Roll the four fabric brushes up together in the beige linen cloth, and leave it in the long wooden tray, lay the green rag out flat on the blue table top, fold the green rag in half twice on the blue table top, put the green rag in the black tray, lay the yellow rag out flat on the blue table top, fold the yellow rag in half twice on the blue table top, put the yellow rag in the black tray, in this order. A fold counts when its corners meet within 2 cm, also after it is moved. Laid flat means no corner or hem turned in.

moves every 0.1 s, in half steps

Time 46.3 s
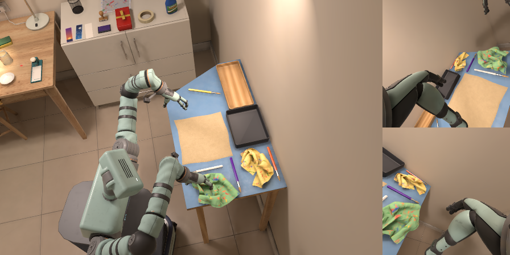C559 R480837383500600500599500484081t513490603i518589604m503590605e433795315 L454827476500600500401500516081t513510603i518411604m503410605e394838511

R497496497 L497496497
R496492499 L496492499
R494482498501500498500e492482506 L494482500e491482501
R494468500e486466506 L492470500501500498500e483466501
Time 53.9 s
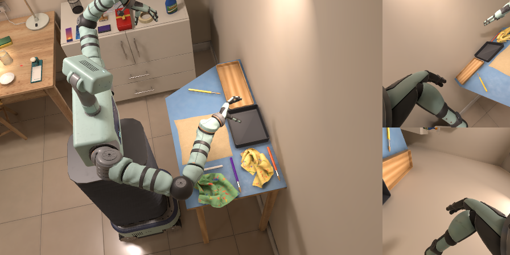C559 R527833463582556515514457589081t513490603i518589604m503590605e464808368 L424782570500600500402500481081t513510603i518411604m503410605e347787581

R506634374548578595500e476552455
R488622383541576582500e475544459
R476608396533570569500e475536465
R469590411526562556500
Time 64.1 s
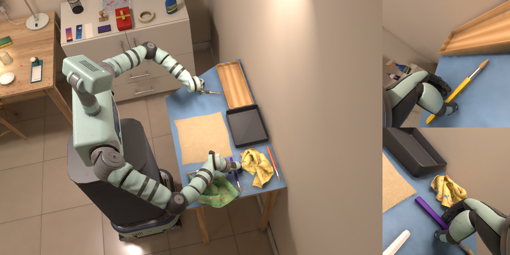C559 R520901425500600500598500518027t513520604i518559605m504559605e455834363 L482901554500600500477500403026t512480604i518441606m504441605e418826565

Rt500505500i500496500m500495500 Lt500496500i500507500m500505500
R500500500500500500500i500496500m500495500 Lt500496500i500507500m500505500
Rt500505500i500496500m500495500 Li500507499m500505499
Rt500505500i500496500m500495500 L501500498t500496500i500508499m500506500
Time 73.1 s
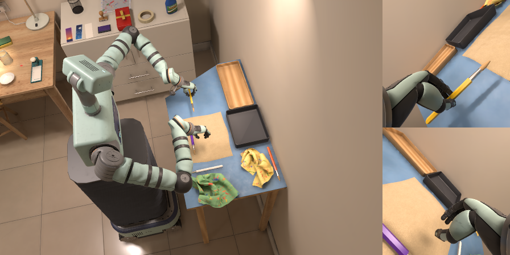C559 R483881465506600501598494519022t512522604i518556605m503556606e461837386 L467889536500600500402500482007t512472604i517453605m504452605e396812581

R553484458500500494500 L503496449
R555486458500500494500 L503498449
R557488459502502492500e501476463 L503498449
R557488457502502492500 L504498447
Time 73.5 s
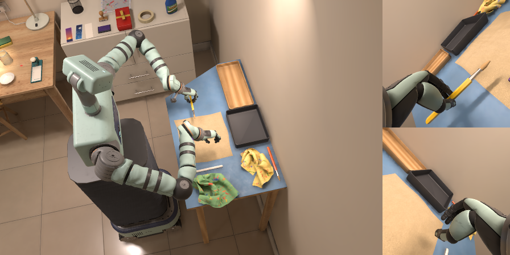C559 R496878456511599502598489518022t512522604i518556605m503556606e462832377 L468889525500600500402500482007t512472604i517453605m504452605e403816577

R559488458500500494500 L504498447
R563490461500500494500 L504498447
R563492465502500492500 L505498449t501486495i500508497m500504499
R562492469502500492500 L505500449e539516470
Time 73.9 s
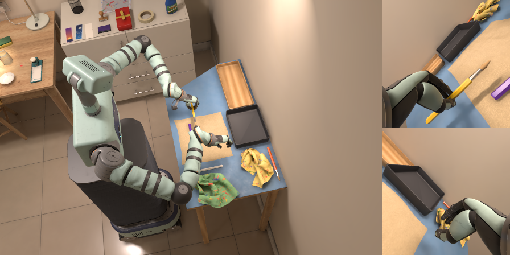C559 R509877449515599503597485518022t512522604i518556605m503556606e461828371 L470889515500600500402500482007t512472604i517453605m504452605e410821572

R561494471500500492500 L503500449
R562494475500500492500 L503498449
R562496482503500490500 L503500449
R563498486503500490500e507494513 L506502447
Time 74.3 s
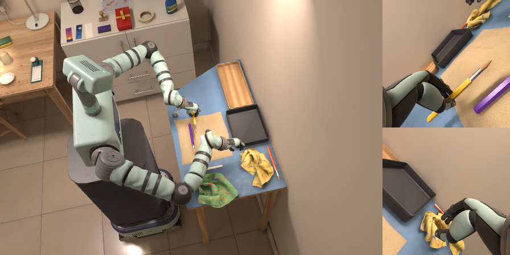C559 R525877443521598504596479518022t512522604i518556605m503556606e461827370 L471890503500600500402500482007t512472604i518453605m504451606e418825565

R562498488501500490500 L507502445
R564500491501500490500 L505504445
R565502493503500490500 L505506445
R566502496503500490500 L507510445e529518453
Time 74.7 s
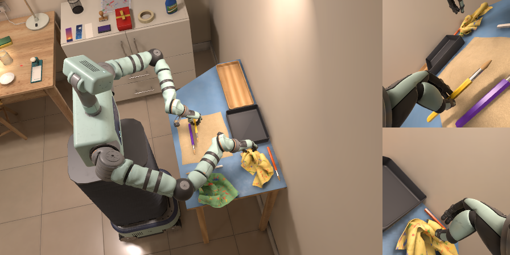C559 R541877442527596505594472518022t512522604i518556605m503556606e463827375 L473892490500600500402500482007t512472604i518453605m504451606e425830556

R561504498501500490500 L505512449e526516456
R552504502500500492500 L503514457e519518460
R543502503502500492500 L501518469
R530500503 L500520479t502487495m500506497
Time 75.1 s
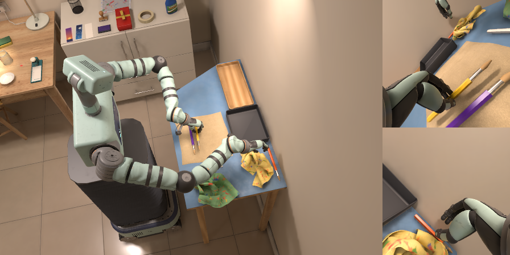C559 R552878442532595506593467518022t512522604i518556605m503556606e464827383 L474896482500600500402500482007t512472604i518453605m504451606e429834548

R514500502501500496500 L500522487
L500520494
L499512496
L496502499
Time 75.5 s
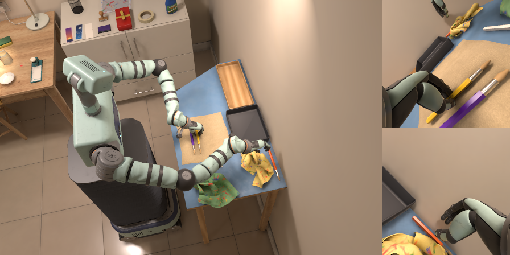C559 R554879442534594507592466517022t512522604i518556605m503556606e465828385 L475900480500600500402500482007t512472604i518453605m503452605e429837545

hold
hold
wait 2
R495498503
L499498502
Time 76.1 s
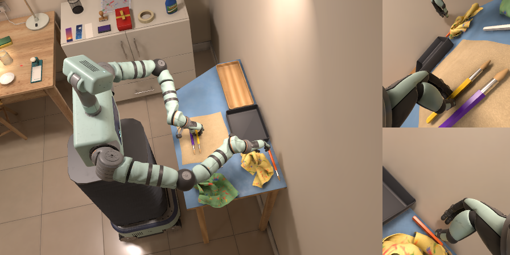C559 R554879442534594507592466517022t512522604i518556605m503556606e465828385 L475900480500600500402500482007t512472604i518453605m503452605e429837545

hold
hold
hold
Lt501493498i500504499m500502499
Lt499500500i500501500m500501500
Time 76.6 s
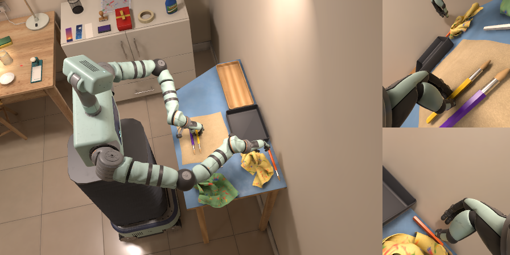C559 R554879442534594507592466517022t512522604i518556605m503556606e465828385 L475900481500600500402500482008t512472604i518452606m503452605e429837545

Lt500501500i500499500m500499500
Lt500501500i500498500m500498500
Lt500502500i500497500m500497500
Lt500502500i500497500m500497500
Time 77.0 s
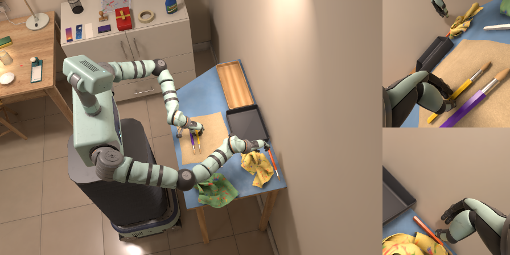C559 R554879442534594507592466517022t512522604i518556605m503556606e465828385 L475900481500600500402500482012t512475604i518450606m503449605e429837545

Lt500503500i500494500m500495500
Lt501502500
Lt501501500
hold
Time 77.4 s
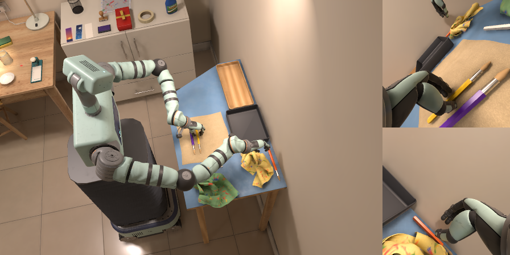C559 R554879442534594507592466517022t512522604i518556605m503556606e465828385 L475900481500600500402500482019t512477604i518445606m503445605e429837545

hold
hold
Li499500500
R497496501 L497492501
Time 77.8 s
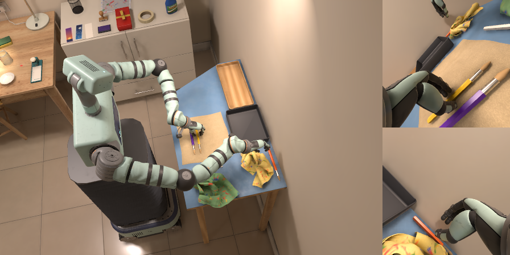C559 R554879442534594507592466517022t512522604i518556605m503556606e465828385 L475900481500600500402500482019t512477604i518445606m503445605e429837545

R497494501499500502500 L497476501
R497492503 L497460501
R499490504499500502500 L497454501
R498490506499500504500 L494450505e507470511
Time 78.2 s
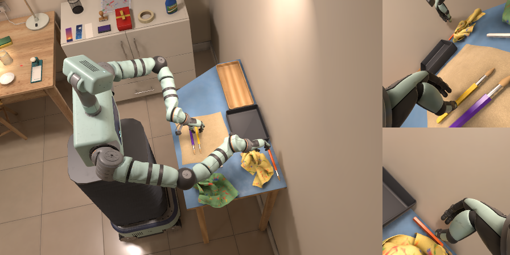C559 R554878443532595506593468517022t512522604i518556605m503556606e465827386 L475892481500600500402500482019t512477604i517445606m503445605e430834547

R498490506499500504500 L493450517e502466520
R498490506499500504500 L489452530e492470531
R499492504498500506500 L484456543e485468541
R499490504498500506500 L481460553e476466549
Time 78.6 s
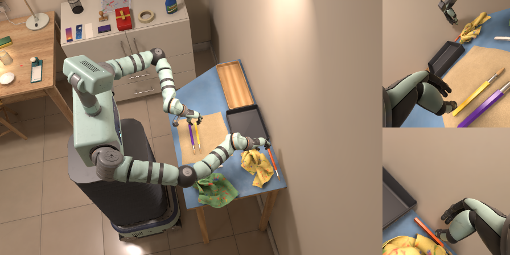C559 R554877444528596505594472518022t512522604i518556605m503556606e466825388 L472882489500600500402500482019t512477604i517445606m503445605e428826554

R498488506499500504500 L478464562e464466556
R498490506499500504500 L475470572e454464559
R497492503 L473478573
R497492503499500504500 L476484570
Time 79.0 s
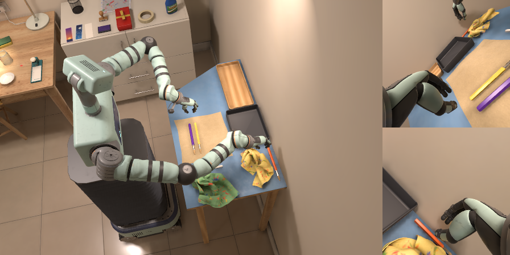C559 R554876445526597505595474518022t512522604i518556605m503556606e466824390 L468877502500600500402500482019t512477604i517445606m503445605e418819567

R499492502 L480490559
R499494502 L484494543
L492496520
R497496497
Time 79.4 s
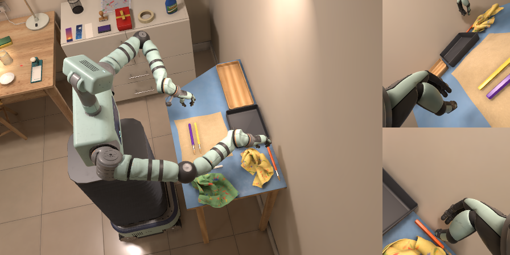C559 R554875446524597504595475518022t512522604i518556605m503556606e466823391 L464876512500600500402500482019t512477604i517445606m503445605e410815574

hold
hold
L498498499
hold
R496506501e498522506 L498506499e497524501
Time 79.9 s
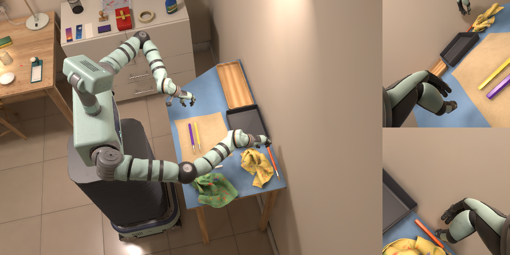C559 R554875446524597504595475518022t512522604i518556605m503556606e466823391 L465876512500600500402500482019t512477604i517445606m503445605e410815574

R498524499501500503500e494562506 L498522499e493562502
R498540499e494592506 L498536499e491588503
R498544499500500500500e492600506 L501542498e491594501
R501536498e491594508 L501538498500500500500e494588500
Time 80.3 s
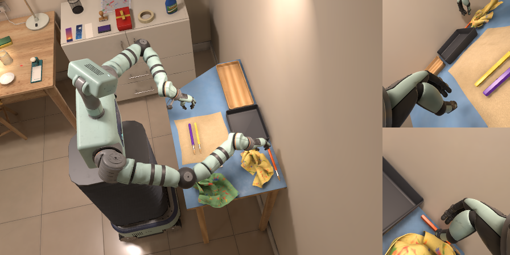C559 R554884446523597505596477518022t512522604i518556605m503556606e465841392 L465884512499600500402499482019t512477604i517445606m503445605e407832574

R499520497e492580512 L496524499e494572498
Re489552515 L496504499501500498500e492548498
R495492496 Le495522496
hold
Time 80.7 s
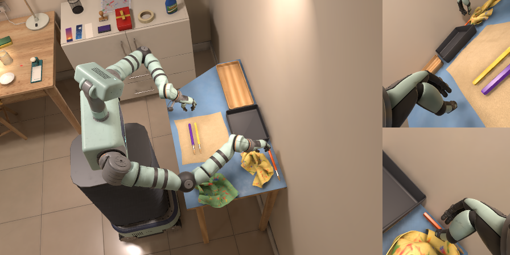C559 R554886446523597505595476518022t512522604i518556605m503556606e463853393 L465887512500600500402500482019t512477604i517445606m503445605e406843574

hold
L499500497
Rt501506500i500504499m500504499
Rt501508499i500505500
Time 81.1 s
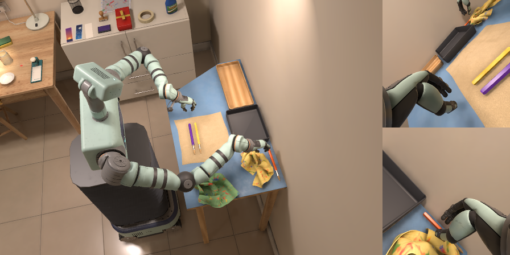C559 R554886446523597504595476518021t513523604i518556605m503557605e463852393 L465887512500600500402500482019t512477604i517445606m503445605e406843574

Rt501508499i500506501m500504500
Rt501509499i500507501m500506501
Rt501508499i500506501m500506501
Rt501508498i500505500m500505500
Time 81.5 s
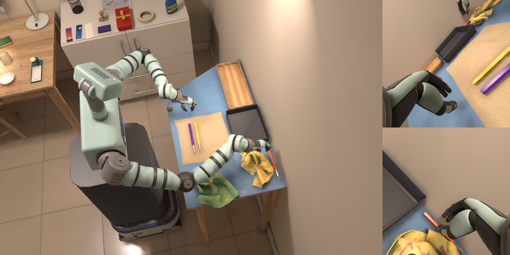C559 R554886446523597504595476518019t514532604i518563606m503562605e463853393 L465887512500600500402500482019t512477604i517445606m503445605e406843574

Rt501509498i500504500m500505500
Rt501507498i500504499m500505500
Ri500504500m500505500
Ri500504499m500504500
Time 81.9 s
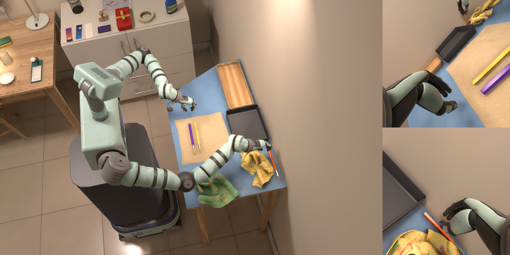C559 R554886446523597504595476518015t515541601i518569606m503569606e463853393 L465887512500600500402500482019t512477604i517445606m503445605e406843574

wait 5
R499498497
hold
hold
hold
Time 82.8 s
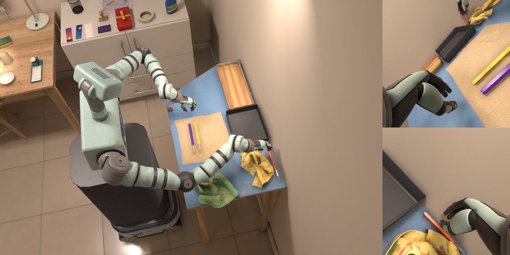C559 R554886445523597505595476518017t515542601i518572605m503572606e463852393 L465887512500600500402500482019t512477604i517445606m503445605e406843574

R503500503
R511506505
R514512509499500502500
R517516512499500504500
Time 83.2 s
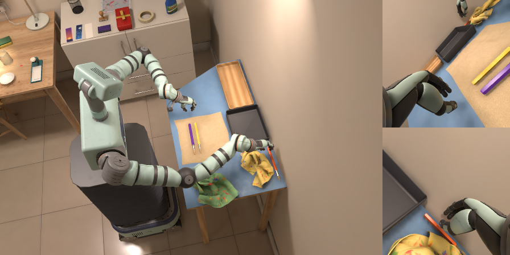C559 R557889447522597504596478518017t515542601i518572605m503572606e464850397 L465887512500600500402500482019t512477604i517445606m503445605e406843574

R516520509
R510522507
R507524504500500500500
R506524500
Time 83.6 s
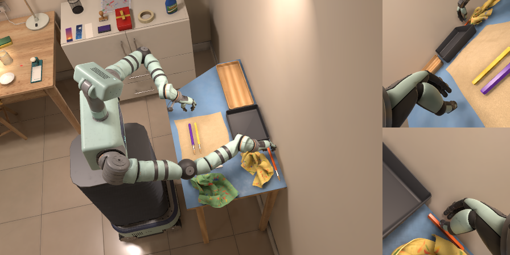C559 R561895449521598504596479518017t515542601i518572605m503572606e465847405 L465887512500600500402500482019t512477604i517445606m503445605e406843574

R502520501
R498512499
R495504496
hold
